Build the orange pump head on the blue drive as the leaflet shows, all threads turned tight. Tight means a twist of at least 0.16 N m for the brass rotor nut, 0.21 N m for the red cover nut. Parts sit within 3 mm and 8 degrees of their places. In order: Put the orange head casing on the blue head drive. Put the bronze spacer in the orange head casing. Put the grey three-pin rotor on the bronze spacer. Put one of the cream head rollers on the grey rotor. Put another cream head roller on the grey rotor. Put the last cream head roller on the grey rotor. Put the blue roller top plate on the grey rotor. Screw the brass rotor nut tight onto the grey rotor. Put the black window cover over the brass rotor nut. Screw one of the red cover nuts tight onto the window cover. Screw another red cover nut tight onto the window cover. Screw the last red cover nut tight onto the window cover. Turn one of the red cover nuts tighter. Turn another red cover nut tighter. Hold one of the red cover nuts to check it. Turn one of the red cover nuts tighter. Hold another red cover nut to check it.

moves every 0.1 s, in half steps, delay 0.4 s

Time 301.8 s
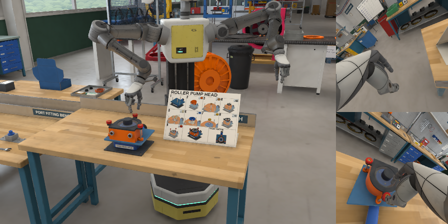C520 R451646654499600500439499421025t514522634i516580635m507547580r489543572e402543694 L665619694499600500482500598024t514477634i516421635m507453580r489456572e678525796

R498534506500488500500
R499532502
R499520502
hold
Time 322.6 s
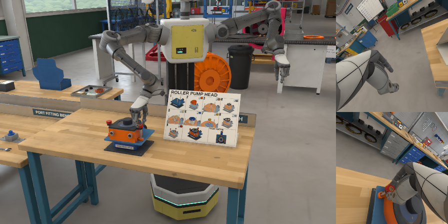C520 R462655618500600500433500426010t516532634i516570635m507548568r489546560e420555678 L665619694499600500482500598024t514477634i516421635m507453580r489456572e678525796

R499498504t505532487
R499498504500504500500t505532487
Rt505532487
Rt505532487
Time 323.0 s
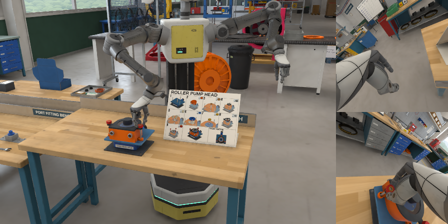C520 R462655618500600500413500451012t515531634i517570635m507548568r489546560e425559675 L665619694500600500482500598024t514477634i516421635m507453580r489456572e678525796

R500498503500500500500t505532487
Rt505532487
hold
hold
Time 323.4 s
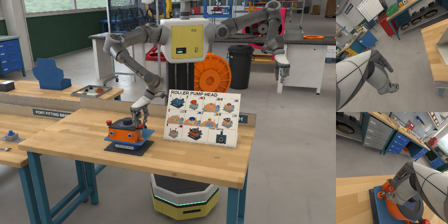C520 R462655618500600500412500452012t515531634i517570635m507548568r489546560e426559675 L665619694500600500482500598024t514477634i516421635m507453580r489456572e678525796

R500498503500532500500t504528490i504474490
R500498503500558500500t502512497i502489497
R500498503500564500500t500501500i499500500
R500498507500558500500t500499500i499500500
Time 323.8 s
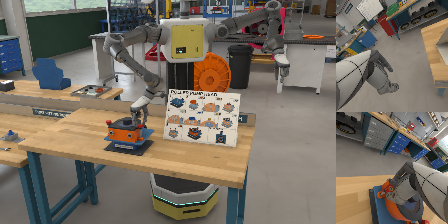C520 R462655618500600500413500451012t515531634i517570635m507548568r489546560e425559675 L665619694500600500482500598024t514477634i516421635m507453580r489456572e678525796

R497498510500538500500t500498500i499500500
Rt500498500i500499499
Rt500497500i500501499
Rt499493500i499505500m500499502r500499502
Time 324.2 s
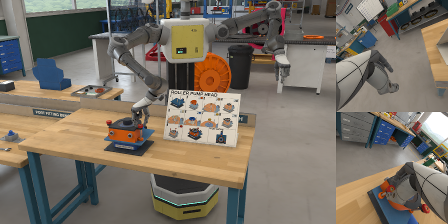C520 R462655617500600500401500486013t515531634i518572636m507548568r489546560e431562672 L666619694499600500482500598024t514477634i516421635m507453580r489456572e678525796

R500500500t499491500i499510500m500499506r500499506
Ri499507500m500498508r500498508
Ri500503500m500499508r500498507
Rt500499500m499500506r500499505
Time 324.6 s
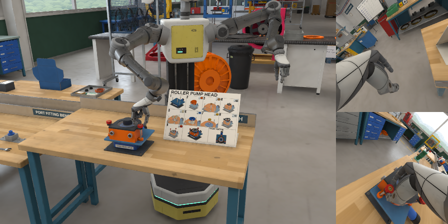C520 R462655618500600500400500497016t515528634i517573635m507548568r489546560e433564671 L665619694499600500482500598024t514477634i516421635m507453580r489456572e678525796

R496498502
R494498501
Rr500500501
Rm500500501
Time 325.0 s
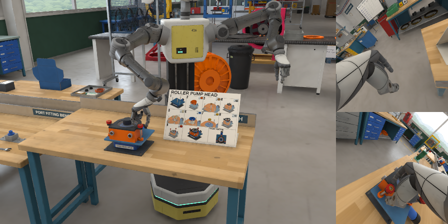C520 R462655618500600500400500497027t514521634i516581635m507546577r489544569e433564671 L666619694499600500482500598024t514477634i516421635m507453580r489456572e678525796

hold
hold
R498484503
R499468504
R500454510
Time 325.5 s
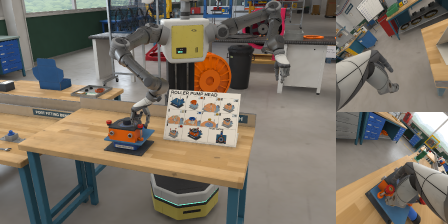C520 R462655618500600500400500497027t514520634i517581635m506547580r489544571e433564671 L666619694499600500482500598024t514477634i516421635m507453580r489456572e678525796

R504446518
R511440533
R514434548
R517434555503500500500
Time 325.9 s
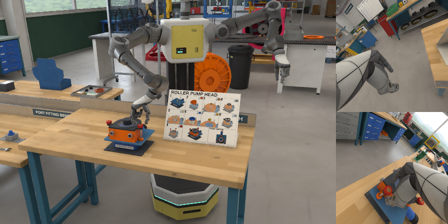C520 R462651618500600499400499497027t514520634i517581635m506547580r489544571e432562672 L666619694499600500482500598024t514477634i516421635m507453580r489456572e678525796

R518434556
R516440552e498454503
R514450545e507440500
R513460537e510448500
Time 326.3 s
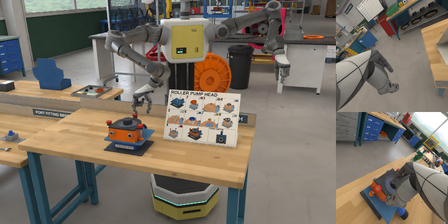C520 R465637626500600499400500497027t514520634i517581635m506547580r489544571e428554673 L666619694499600500482500598024t514477634i516421635m507453580r489456572e678525796

R507470528
R502484517
hold
R497500500
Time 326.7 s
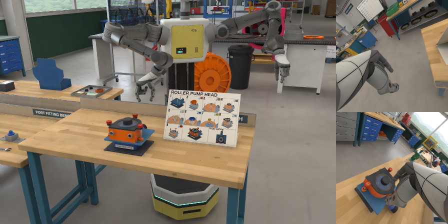C520 R469625637500600499400500497027t514520634i517581635m506547580r489544571e426543675 L666619694499600500482500598024t514477634i516421635m507453580r489456572e678525796

hold
hold
hold
hold
